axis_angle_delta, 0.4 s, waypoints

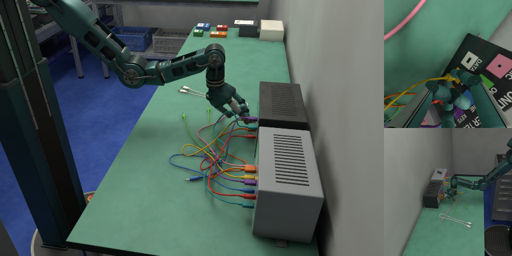R 664 53 902, 68 -1 -73, 73 -2 68, 23, tips 0 30 107, 13 8 156, -13 8 156. Base. Camera 660 -893 1488, -15 82 -56, 98 18 -1

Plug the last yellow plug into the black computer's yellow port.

position: 0.9 0.0 0.1; rotation: 0.18 -0.97 0.18 0.1; gripper: 0.9; thumb: 0.0 0.0 0.0; index: -1.5 -0.9 -0.8; middle: 1.6 -0.9 -0.8
base: 0.0 0.0 0.0
